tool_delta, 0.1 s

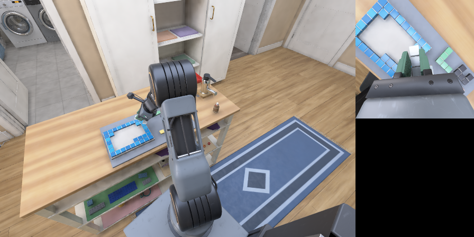R -197 598 567, -60 78 19, 10 -16 98, 22. Base. Camera 1514, 0 74 67, 100 0 0

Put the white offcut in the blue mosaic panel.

R500495499505501493490 B500500500
